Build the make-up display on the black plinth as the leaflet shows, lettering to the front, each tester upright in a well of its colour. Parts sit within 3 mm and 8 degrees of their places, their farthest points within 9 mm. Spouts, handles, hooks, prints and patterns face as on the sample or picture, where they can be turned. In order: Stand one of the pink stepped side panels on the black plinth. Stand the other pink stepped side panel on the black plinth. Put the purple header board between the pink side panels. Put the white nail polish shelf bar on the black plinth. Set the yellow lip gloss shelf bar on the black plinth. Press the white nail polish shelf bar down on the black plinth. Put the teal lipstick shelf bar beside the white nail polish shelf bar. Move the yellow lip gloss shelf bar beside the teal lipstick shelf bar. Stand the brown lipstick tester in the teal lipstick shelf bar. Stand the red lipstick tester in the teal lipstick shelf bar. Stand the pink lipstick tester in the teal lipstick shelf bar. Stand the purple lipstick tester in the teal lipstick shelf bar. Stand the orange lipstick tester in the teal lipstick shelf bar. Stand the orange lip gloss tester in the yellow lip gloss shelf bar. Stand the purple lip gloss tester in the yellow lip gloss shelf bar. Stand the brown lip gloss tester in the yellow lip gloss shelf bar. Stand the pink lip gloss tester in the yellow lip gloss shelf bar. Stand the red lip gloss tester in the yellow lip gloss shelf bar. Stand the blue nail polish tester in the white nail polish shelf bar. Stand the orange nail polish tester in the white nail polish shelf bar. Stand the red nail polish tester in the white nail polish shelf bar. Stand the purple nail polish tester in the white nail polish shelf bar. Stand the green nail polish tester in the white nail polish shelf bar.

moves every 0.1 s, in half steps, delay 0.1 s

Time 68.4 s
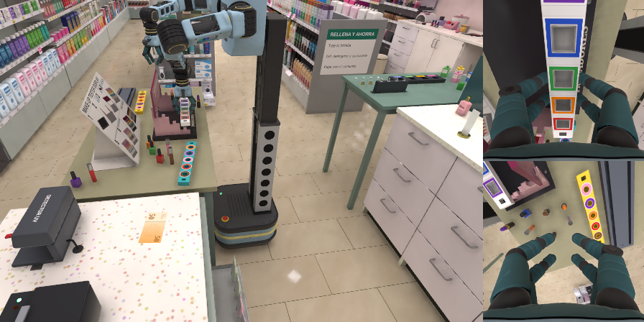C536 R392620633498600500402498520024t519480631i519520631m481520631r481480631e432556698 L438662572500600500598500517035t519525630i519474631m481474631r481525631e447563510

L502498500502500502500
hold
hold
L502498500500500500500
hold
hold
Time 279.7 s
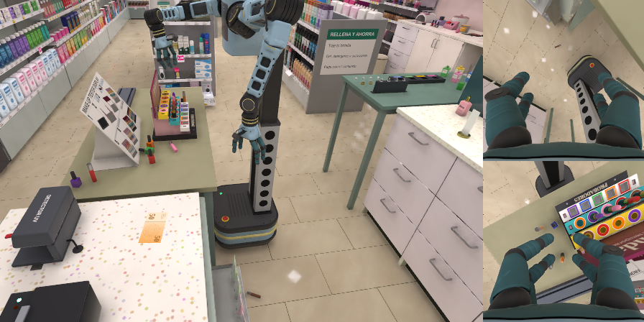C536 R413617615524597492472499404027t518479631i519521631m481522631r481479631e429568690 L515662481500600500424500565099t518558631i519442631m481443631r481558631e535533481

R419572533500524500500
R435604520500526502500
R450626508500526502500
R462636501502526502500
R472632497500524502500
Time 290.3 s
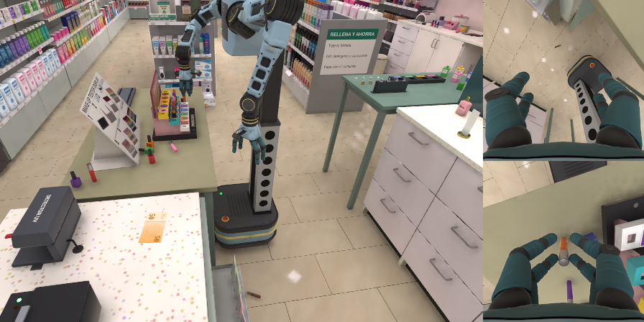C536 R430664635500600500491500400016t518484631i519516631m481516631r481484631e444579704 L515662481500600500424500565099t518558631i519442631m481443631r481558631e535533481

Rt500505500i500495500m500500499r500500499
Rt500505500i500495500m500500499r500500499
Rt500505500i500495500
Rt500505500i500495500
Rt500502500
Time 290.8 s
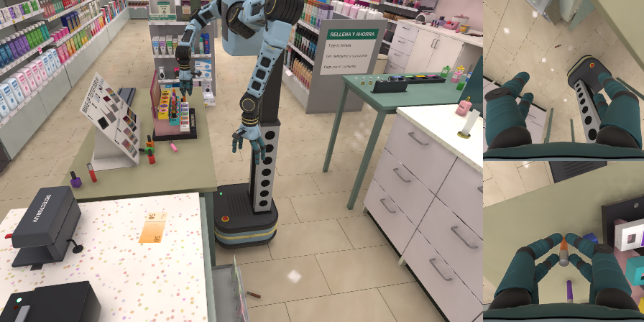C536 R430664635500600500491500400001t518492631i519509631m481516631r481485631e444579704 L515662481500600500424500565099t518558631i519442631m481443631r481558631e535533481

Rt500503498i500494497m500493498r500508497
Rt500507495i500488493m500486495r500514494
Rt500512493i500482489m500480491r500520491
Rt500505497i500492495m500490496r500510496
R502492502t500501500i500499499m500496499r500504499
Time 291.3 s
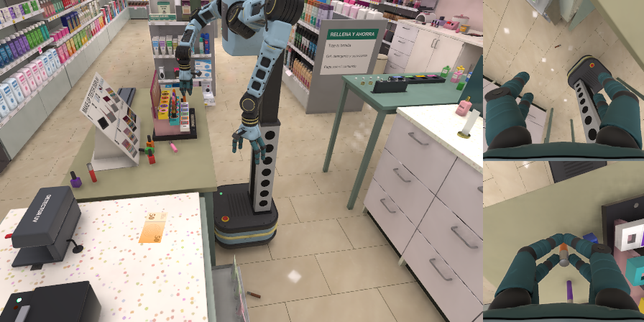C536 R430664635500600500491500400000t518495630i519506630m481515631r481487630e444579704 L515662481500600500424500565099t518558631i519442631m481443631r481558631e535533481

R502476502t500499500
R500450498
R500422492t500501499i500498499
R497400482
R497386466e476468491
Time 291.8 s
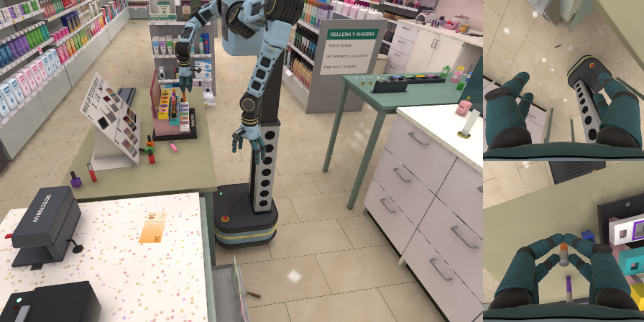C536 R430657635500600500491500400000t518493630i519507630m481516631r481486631e444576705 L515662481500600500424500565099t518558631i519442631m481443631r481558631e535533481

R492384450e459468471
R490386432i500497499
R487396418
R485404408t500502500
R482416399
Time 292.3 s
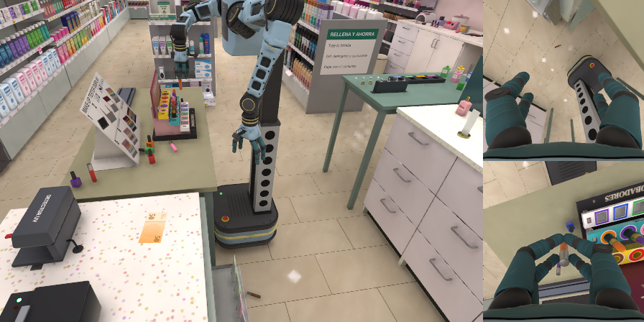C536 R428635624500600500491500400000t518493630i519507630m481516631r481486631e436571700 L515662481500600500424500565099t518558631i519442631m481443631r481558631e535533481

R482426391
R482442383
R482458377
R480478373
R480496371
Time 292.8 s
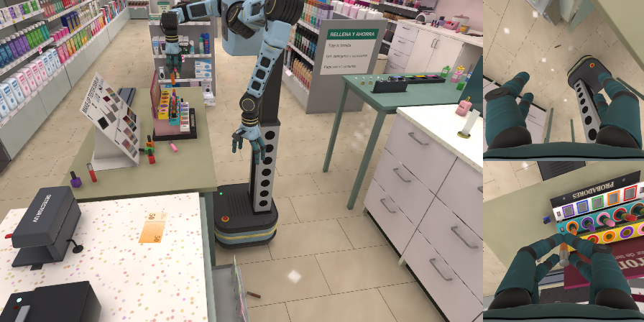C536 R423620599501600501491501400000t518494630i519507630m481516631r481486631e422569672 L515662481500600500424500565099t518558631i519442631m481443631r481558631e535533481

R480514377e486498376
R482530385
R485538406
R490540434
R493534464
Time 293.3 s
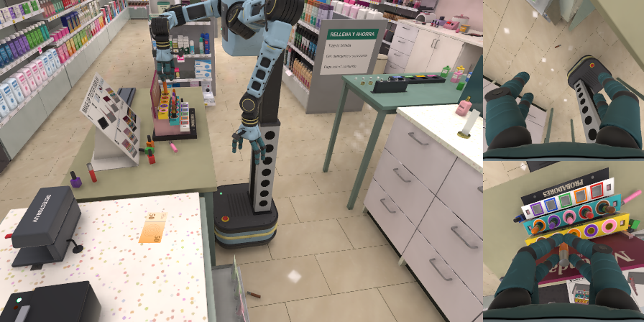C536 R419623576501600501491501400000t518494630i519507630m481516631r481486631e421570653 L515662480500600500424500565099t518558631i519442631m481443631r481558631e535533481

R498522486
hold
hold
hold
hold
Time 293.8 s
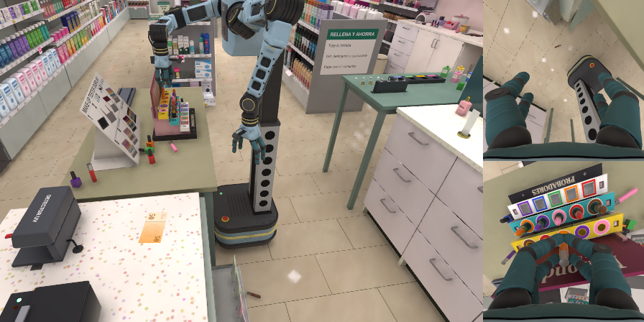C536 R418628571500600500491500400000t518494630i519507630m481516631r481486631e421571648 L515662481500600500424500565099t518558631i519442631m481443631r481558631e535533481

R500510502
R500520502
R500530502
R502534504
R502530504
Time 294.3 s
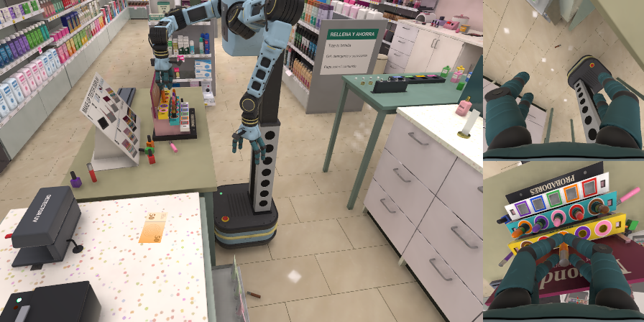C536 R418631571500600500491500400000t518494630i519507630m481516631r481486631e422572648 L515662481500600500424500565099t518558631i519442631m481443631r481558631e535533481

R502524504
R502514502
hold
hold
hold
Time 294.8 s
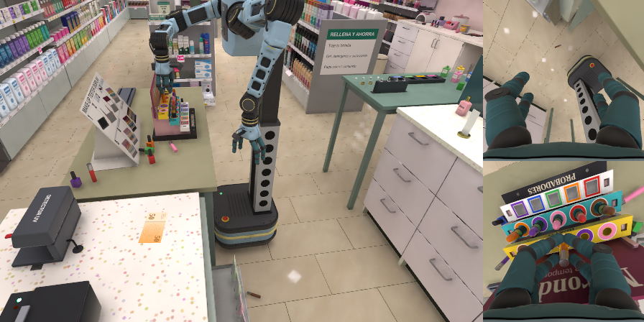C536 R418635571500600500491500400000t518494630i519507630m481516631r481486631e422575648 L515662481500600500424500565099t518558631i519442631m481443631r481558631e535533481

hold
Rt500498500i500501500m500498499r500502499
Rt500491501i500508501m500502500r500497500
Rt500487501i500512501m500504500r500494500
Ri500511501m500504500r500494500
R502494504
R502480504r500498500
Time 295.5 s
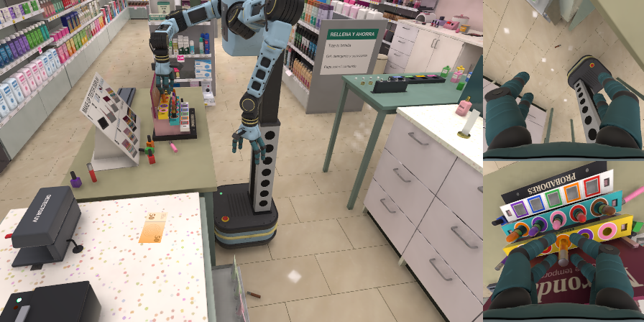C536 R418635571500600500491500400021t518481631i519518631m481519631r481480631e422575648 L515662481500600500424500565099t518558631i519442631m481443631r481558631e535533481

R502462508t500497500i500503500m500502500r500498500
R505442530
R510430558
R511438594500500504500
R506452622500500508500
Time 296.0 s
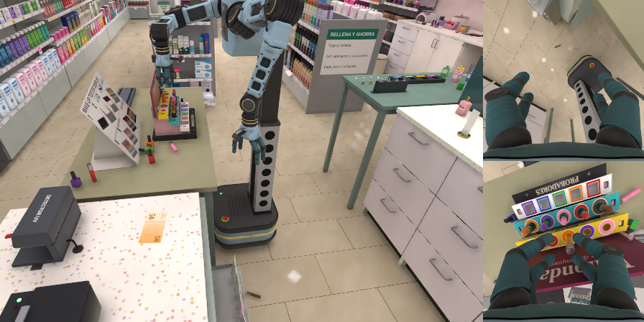C536 R419626576500600500491500400027t518478631i519521631m481521631r481479631e421572652 L515662480500600500424500565099t518558631i519442631m481443631r481558631e535533481

R501474640502500510500e508478630
R497490648502500510500
R491508648502500512500
R483524643502500512500
R475544637502500512500
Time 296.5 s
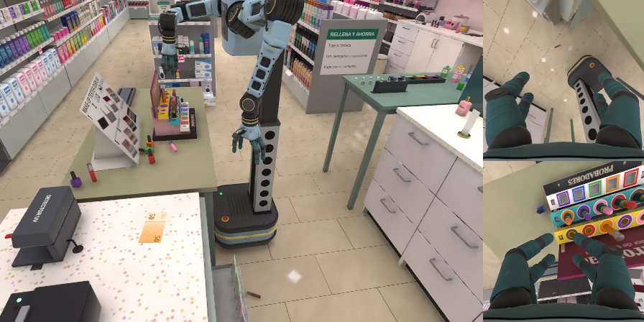C536 R418622604492600500491499400027t518478631i519521631m481521631r481478631e424568678 L515662481500600500424500565099t518558631i519442631m481443631r481558631e535533481

R466560629504500512500
R458576618504500514500
R450586604502500514500
R437596584502500514500
R428600567502500514500
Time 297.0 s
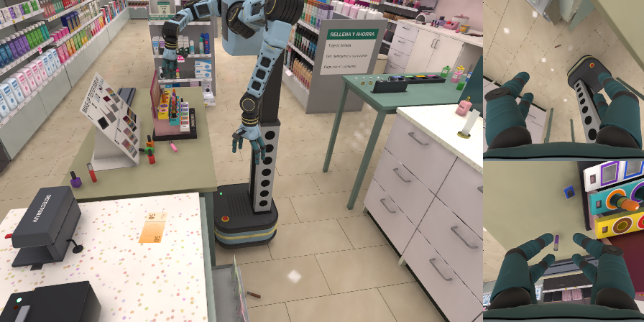C536 R408638630482598501491499400027t518478631i519521631m481521631r481478631e438570701 L515662481500600500424500565099t518558631i519442631m481443631r481558631e535533481

R419602543502500514500e502522494
R419596525500500514500
R428578508
R446556502
R468532497500500504500
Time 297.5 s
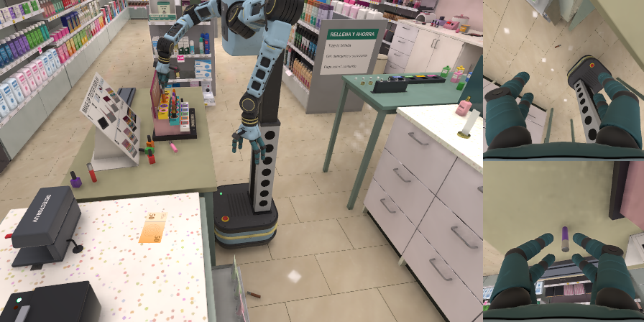C536 R393655635476597502491500400027t518478631i519521631m481521631r481478631e437574700 L515662481500600500424500565099t518558631i519442631m481443631r481558631e535533481

R486514498
hold
hold
hold
hold
hold
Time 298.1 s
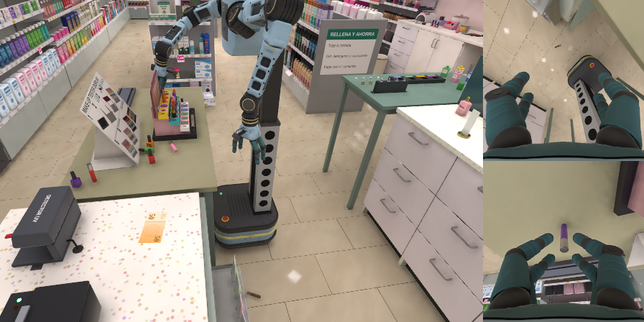C536 R390658635474597502491500400027t518478631i519521631m481521631r481478631e436575697 L515662481500600500424500565099t518558631i519442631m481443631r481558631e535533481

R502512500
R502526500
R502536500
R502536502
R502528502
R502518502t500506500i500494500m500495500r500505500
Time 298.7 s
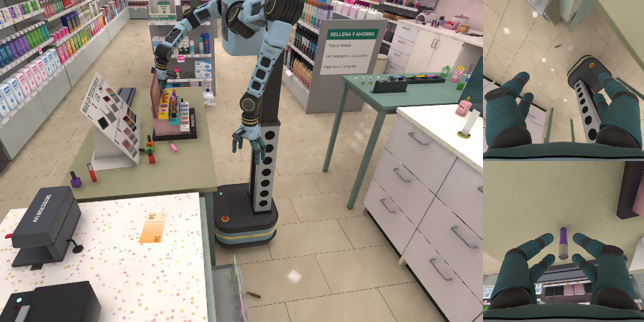C536 R390663634474597502491500400027t518478631i519521631m481521631r481478631e436578696 L515662481500600500424500565099t518558631i519442631m481443631r481558631e535533481

R502510502
Rt500506500m500495500r500505500
Rt500506500i500494500m500495500r500505500
Rt500506500i500494500m500495500r500505500
Rt500506500i500494500m500495500r500505500
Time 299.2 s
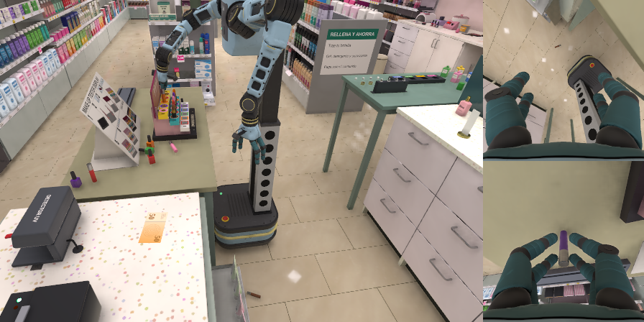C536 R390665635474597502491500400014t518485632i519515631m481516631r481484631e436579695 L515662481500600500424500565099t518558631i519442631m481443631r481558631e535533481

Rt500506500i500494500m500500499r500500499
Rt500506500i500494500r500500499
Rt500505499i500494499m500500499
Rt500502498i500497498m500494498r500506498
Rt500505496i500491495m500488496r500512496
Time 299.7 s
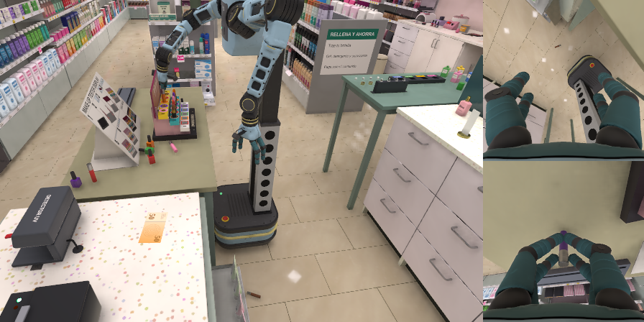C536 R390665635474597502491500400000t518494632i519507632m481516631r481484631e436579695 L515662481500600500424500565099t518558631i519442631m481443631r481558631e535533481

R502490502t500502499i500497498m500493499r500507499
R504472502
R510444500
R520412499t500502499m500494498r500506498
R530388495
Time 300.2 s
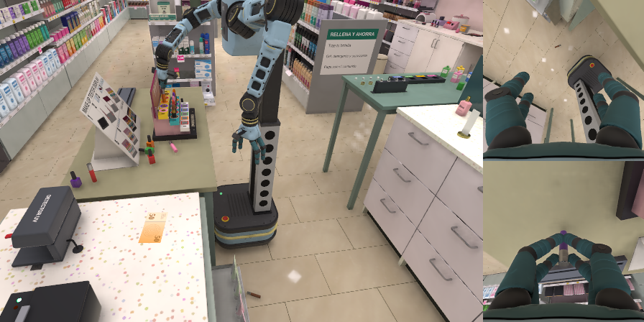C536 R391660635474597502491500400000t518494631i519507631m481515632r481485632e436577696 L515662481500600500424500565099t518558631i519442631m481443631r481558631e535533481

R542374489e505452528
R553372474e496454514
R565378460
R576394441
R583410425
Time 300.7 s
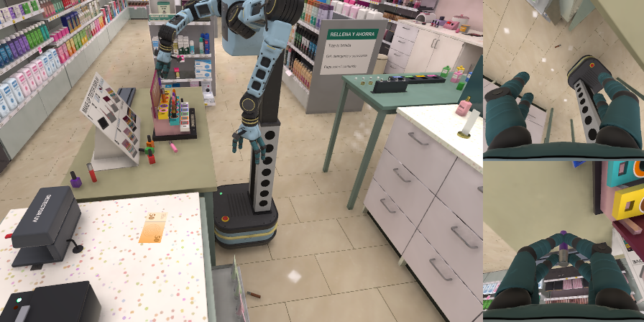C536 R400635630474596502491499400000t518494631i519507631m481515632r481485631e437569701 L515662481500600500424500565099t518558631i519442631m481443631r481558631e535533481

R585426409
R585436399500500498500
R580444389e440498390
R576446385
R574450381
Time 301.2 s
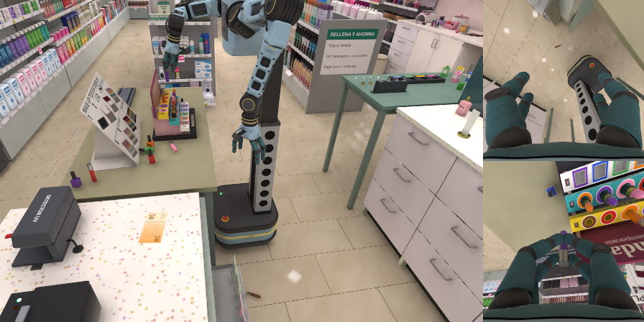C536 R417621610474597502491500400000t518494631i519507631m481515632r481485631e427568688 L515662481500600500424500565099t518558631i519442631m481443631r481558631e535533481

R572454379
R564462376e473470351
R554476370498500498500e485466354
R531498369
R507526370
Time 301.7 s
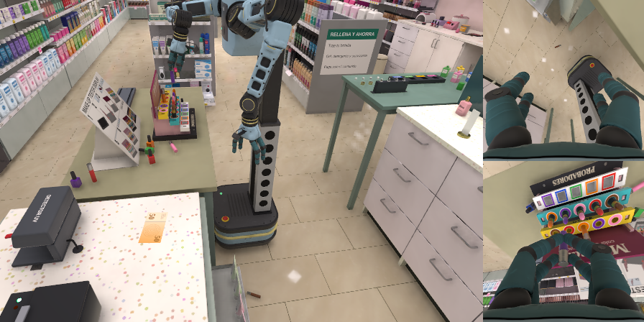C536 R430614581475597503491500400000t518494631i519507631m481515632r481485631e420563652 L515662480500600500424500565099t518558631i519442631m481443631r481558631e535533481

R480552385
R459570403
R450574430
R454564454
R465546473
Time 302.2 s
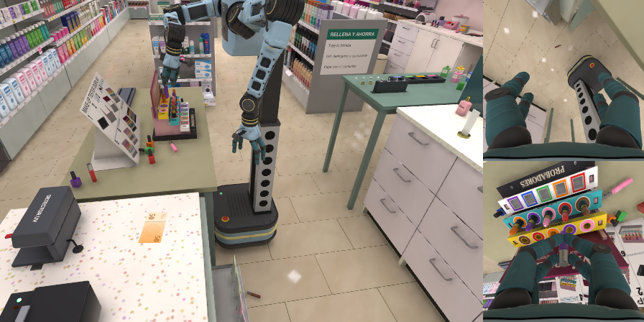C536 R424624562476597503490501400000t518494631i519507631m481515632r481485631e423567637 L515662480500600500424500565099t518558631i519442631m481443631r481558631e535533481

R480526489
hold
hold
hold
hold
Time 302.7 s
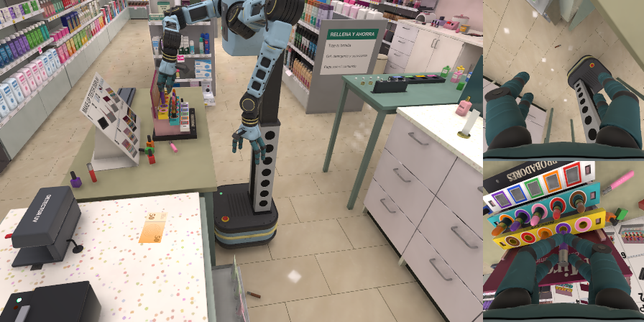C536 R420629559476597502491500400000t518494631i519507631m481515632r481485631e424569634 L515662481500600500424500565099t518558631i519442631m481443631r481558631e535533481

R500510504
R500520504
R502528504
R502532504
R502530504
R502524502
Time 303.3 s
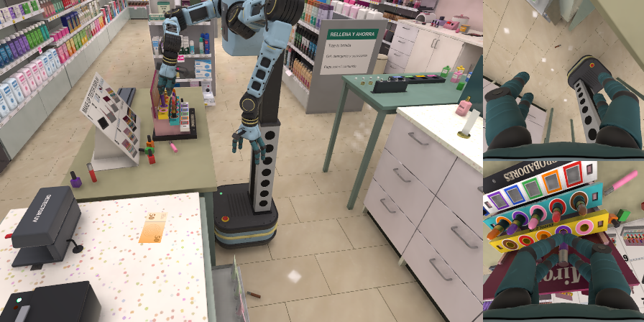C536 R420633560476597502491499400000t518494631i519507631m481515632r481485631e425571635 L515662481500600500424500565099t518558631i519442631m481443631r481558631e535533481

R502516502
hold
hold
hold
R500498504t500500499i500498499m500495498r500505498
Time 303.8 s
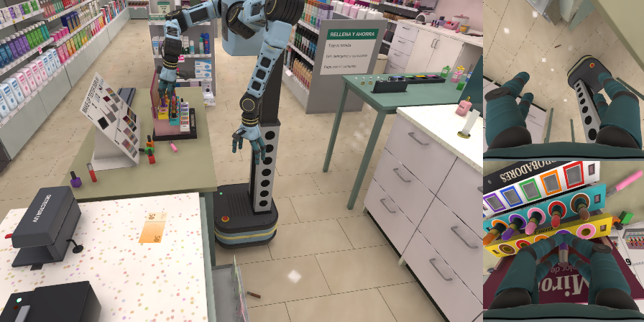C536 R420636559475597502491499400000t518494631i519507631m481514631r481485631e425573634 L515662481500600500424500565099t518558631i519442631m481443631r481558631e535533481

Rt500495500i500504500m500499499r500501499
Rt500489501i500511501m500504500r500496500
R502498502t500488501i500513501m500505500r500495500
Rm500505500r500495500
R502496502t500495500
